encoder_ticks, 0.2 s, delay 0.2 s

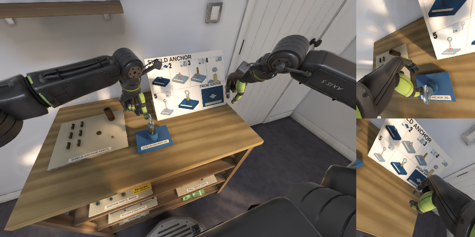R joints 135 85 -116 121 -100 74 -142, 425 -363 191, 1 0 -100, 100 0 1, 9, tips 15 30 124, 15 63 125, 7 44 74, -10 40 66, -21 39 60. L joints 100 9 -93 78 83 -91 90, 516 -18 131, -31 -13 -94, -87 -36 33, 50, tips 14 -14 124, 24 -79 125, 7 -78 125, -10 -40 66, -21 -39 59. Torso joints 367. Base. Camera 99 -28 498, 66 -23 -71, -33 -94 0
3582,3012,728,3429,914,2887,431,9,15,30,124,15,63,125,7,44,74,-10,40,66,-21,39,60,3191,2152,993,2932,2990,1010,3076,50,14,-14,124,24,-79,125,7,-78,125,-10,-40,66,-21,-39,59,367,0,0,2048

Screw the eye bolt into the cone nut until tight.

3583,3011,729,3433,913,2888,434,9,15,30,124,15,63,126,7,44,74,-10,40,66,-21,39,60,3202,2132,991,2993,3003,991,3191,49,16,-15,124,25,-78,125,7,-78,125,-10,-40,66,-21,-39,59,367,0,0,2048
